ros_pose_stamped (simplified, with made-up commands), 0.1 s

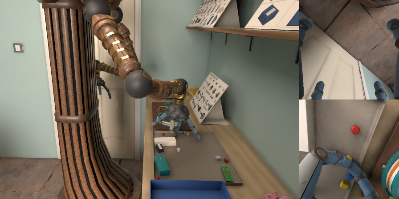R 491 -179 17, -4 1 -100, 50 87 -1, 0, tips 0 -8 164, 145 0 158, 0 8 164, -143 0 160. L -117 519 1, 0 0 -100, 0 -100 0, 195, tips 0 110 179, 110 0 179, 0 -110 179, -110 0 179. Base. Camera 337 -1375 611, 0 95 -31, 100 1 2
right_pose: {position: {x: 0.4909, y: -0.1792, z: 0.0172}, orientation: {x: -0.257, y: -0.966, z: 0.000, w: 0.019}}
right_gripper: {position: 0.0000}
right_thumb: {thumb_x: 0.0000, thumb_y: -0.0082, thumb_z: 0.1636}
right_index: {index_x: 0.1454, index_y: 0.0000, index_z: 0.1580}
right_middle: {middle_x: 0.0003, middle_y: 0.0082, middle_z: 0.1638}
right_ring: {ring_x: -0.1430, ring_y: -0.0001, ring_z: 0.1603}
left_pose: {position: {x: -0.1170, y: 0.5186, z: 0.0007}, orientation: {x: 1.000, y: -0.001, z: 0.000, w: 0.001}}
left_gripper: {position: 0.1954}
left_thumb: {thumb_x: 0.0000, thumb_y: 0.1098, thumb_z: 0.1788}
left_index: {index_x: 0.1098, index_y: 0.0000, index_z: 0.1788}
left_middle: {middle_x: 0.0000, middle_y: -0.1098, middle_z: 0.1788}
left_ring: {ring_x: -0.1098, ring_y: 0.0000, ring_z: 0.1788}
base: {forward: 0.0000, left: 0.0000, turn_left: 0.000}

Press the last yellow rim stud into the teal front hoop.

right_pose: {position: {x: 0.4896, y: -0.1798, z: 0.0136}, orientation: {x: -0.257, y: -0.966, z: 0.000, w: 0.018}}
right_thumb: {thumb_x: 0.0000, thumb_y: -0.0060, thumb_z: 0.1620}
right_index: {index_x: 0.1422, index_y: 0.0000, index_z: 0.1607}
right_middle: {middle_x: 0.0002, middle_y: 0.0057, middle_z: 0.1620}
right_ring: {ring_x: -0.1435, ring_y: -0.0001, ring_z: 0.1593}
left_pose: {position: {x: -0.1170, y: 0.5186, z: 0.0006}, orientation: {x: 1.000, y: -0.001, z: 0.000, w: 0.001}}
base: {forward: 0.0000, left: 0.0001, turn_left: 0.000}
